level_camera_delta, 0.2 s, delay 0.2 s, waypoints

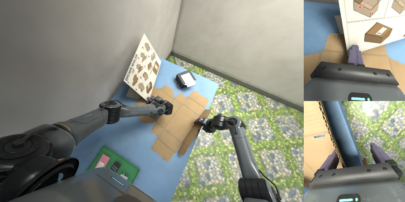R 369 863 138, -7 99 7, 78 10 -62, 94. L -22 841 347, -59 58 56, 68 -1 73, 0. Base. Camera 1673, 0 93 36, 100 0 0

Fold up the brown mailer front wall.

R516517472491502491500 L472509510500497503501 B500500500
